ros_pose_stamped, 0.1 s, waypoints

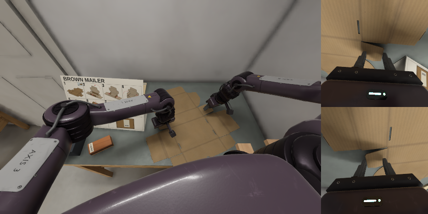R 438 -471 37, 25 5 -97, -2 100 5, 48. L 432 -150 35, 26 -4 -97, -3 100 -5, 48. Base. Head -20 54. Camera 124 -29 671, 54 -20 -81, -34 -94 0
right_pose: {position: {x: 0.4378, y: -0.4708, z: 0.0374}, orientation: {x: -0.005, y: 0.992, z: 0.027, w: 0.125}}
right_gripper: {position: 0.0481}
left_pose: {position: {x: 0.4321, y: -0.1499, z: 0.0351}, orientation: {x: -0.018, y: 0.991, z: -0.022, w: 0.130}}
left_gripper: {position: 0.0483}
base: {forward: 0.0000, left: 0.0000, turn_left: 0.000}
head: {pan: -0.351, tilt: 0.948}

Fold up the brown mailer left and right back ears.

right_pose: {position: {x: 0.4375, y: -0.4569, z: 0.0447}, orientation: {x: -0.014, y: 0.991, z: 0.046, w: 0.124}}
right_gripper: {position: 0.0450}
left_pose: {position: {x: 0.4294, y: -0.1635, z: 0.0449}, orientation: {x: -0.026, y: 0.990, z: -0.042, w: 0.129}}
left_gripper: {position: 0.0452}
base: {forward: -0.0002, left: 0.0001, turn_left: 0.001}
